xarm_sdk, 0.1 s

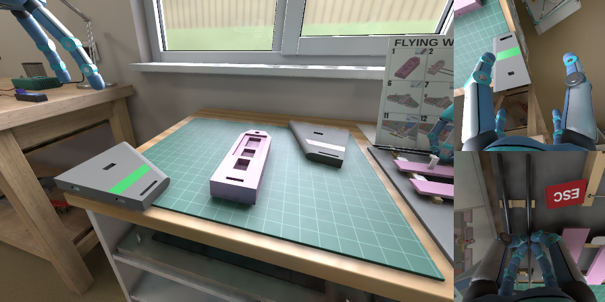R 563 -465 27, 1 0 -100, -50 87 0, 9, tips 0 -11 123, 11 0 123, 0 11 123, -11 0 122. L 398 253 199, 0 0 -100, -97 -23 0, 126, tips 0 73 123, 73 0 123, 0 -73 123, -73 0 123. Base. Head 3 28. Camera 169 4 233, 88 4 -46, 5 -100 0
right.set_servo_cartesian([562.7, -465.4, 27.3, -179.8, 0.6, -150.0])
right.set_gripper_position(58)
right.move_thumb(0.0, -10.7, 122.7)
right.move_index(10.9, 0.0, 123.4)
right.move_middle(0.0, 11.3, 122.6)
right.move_ring(-10.6, 0.0, 122.3)
left.set_servo_cartesian([398.2, 253.1, 198.7, -179.8, 0.1, -76.5])
left.set_gripper_position(850)
left.move_thumb(0.0, 72.9, 123.3)
left.move_index(72.9, 0.0, 122.8)
left.move_middle(0.0, -73.0, 122.9)
left.move_ring(-72.8, 0.0, 123.2)
base.move(0.0, 0.0, 0.0)
head.move(2.8, 27.6)

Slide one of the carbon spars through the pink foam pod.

right.set_servo_cartesian([560.5, -459.5, 56.5, -179.8, 0.6, -150.0])
right.set_gripper_position(0)
right.move_thumb(0.0, -6.1, 120.1)
right.move_index(4.2, 0.0, 120.4)
right.move_middle(0.0, 5.7, 119.7)
right.move_ring(-5.4, 0.0, 119.6)
left.set_servo_cartesian([398.8, 251.0, 203.8, -179.8, 0.2, -75.7])
left.move_index(72.6, 0.0, 123.0)
left.move_middle(0.0, -73.0, 123.0)
left.move_ring(-72.4, 0.0, 123.3)
